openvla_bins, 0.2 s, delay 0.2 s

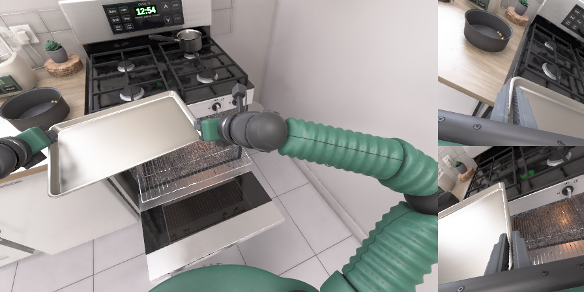R -54 -62 567, -53 -14 84, 84 -21 50, 9. L -470 -26 537, -30 -26 92, 84 -53 13, 9. Base. Camera 1453, 0 -64 -76

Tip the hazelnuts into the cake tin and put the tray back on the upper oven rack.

128 128 128 128 128 128 1 128 128 128 128 128 128 0 130 119 128
